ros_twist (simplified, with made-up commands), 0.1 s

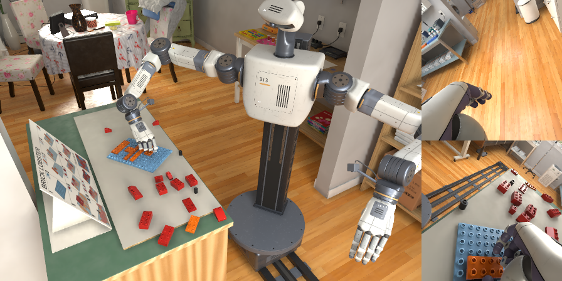R 356 -467 33, -9 2 -100, 46 89 -2, 21, tips 17 21 107, 17 71 107, 7 44 72, -10 40 64, -21 39 57. L 565 394 128, 0 0 -100, -98 17 0, 96, tips 15 12 123, 21 -106 124, 4 -106 125, -13 -107 122, -28 -104 102. Base. Camera 1258 263 888, -73 -35 -58, -43 90 -1

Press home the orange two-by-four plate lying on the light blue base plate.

right_twist: {linear: {x: 0.001, y: 0.002, z: 0.005}, angular: {x: -0.06, y: -0.11, z: -1.67}}
right_gripper: {position: 0.021}
right_thumb: {thumb_x: 0.000, thumb_y: 0.000, thumb_z: 0.000}
right_index: {index_x: 0.000, index_y: 0.000, index_z: 0.000}
right_middle: {middle_x: 0.000, middle_y: 0.000, middle_z: 0.000}
right_ring: {ring_x: 0.000, ring_y: -0.008, ring_z: 0.010}
right_little: {little_x: 0.000, little_y: 0.000, little_z: 0.000}
left_twist: {linear: {x: 0.000, y: 0.000, z: 0.000}, angular: {x: 0.00, y: 0.00, z: 0.00}}
left_gripper: {position: 0.096}
left_thumb: {thumb_x: 0.000, thumb_y: 0.000, thumb_z: 0.000}
left_index: {index_x: 0.000, index_y: 0.000, index_z: 0.000}
left_middle: {middle_x: 0.000, middle_y: 0.000, middle_z: 0.000}
left_ring: {ring_x: 0.000, ring_y: 0.000, ring_z: 0.000}
left_little: {little_x: 0.000, little_y: 0.000, little_z: 0.000}
cmd_vel: {linear: {x: 0.000, y: 0.000}, angular: {z: 0.00}}
